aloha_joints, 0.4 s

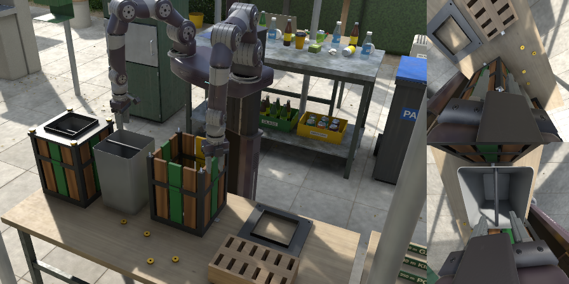R joints 8 45 28 104 -2 3 56, 383 -233 430, 0 0 -100, -88 -47 0, 50. L joints 20 24 66 84 0 6 43, 336 286 420, 0 0 -100, 89 -45 0, 37. Torso joints 972. Base. Camera 1299 1174 1323, -63 -58 -51, -69 72 2
[0.342, 0.412, 1.146, 1.465, 0.007, 0.112, 0.757, 0.40, 0.135, 0.780, 0.490, 1.813, -0.033, 0.058, 0.980, 0.53, 0.972, 0.000, 0.000, 0.000]

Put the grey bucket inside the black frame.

[0.342, 0.412, 1.146, 1.466, 0.008, 0.112, 0.756, 0.40, 0.127, 0.879, 0.526, 1.710, -0.048, 0.017, 1.174, 0.53, 0.972, 0.000, 0.000, 0.000]
